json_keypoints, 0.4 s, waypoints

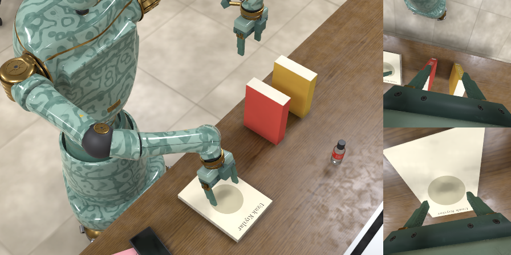R 652 -16 58, 32 -1 -95, 0 100 -1, 91. L 457 347 274, 0 0 -100, 0 100 0, 75. Camera 1142 -648 1388, -43 44 -79, 75 66 -4
{"right": {"points": [613.1, -14.6, 171.7, 651.8, -71.1, 58.6, 652.3, 39.9, 57.8]}, "left": {"points": [457.1, 347.4, 394.2, 457.5, 394.6, 274.1, 457.4, 299.7, 274.3]}}

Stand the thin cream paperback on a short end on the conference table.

{"right": {"points": [615.2, -14.6, 167.6, 655.6, -71.3, 55.3, 656.3, 39.6, 54.3]}, "left": {"points": [457.4, 347.3, 393.5, 457.2, 394.8, 273.6, 457.1, 299.9, 273.5]}}
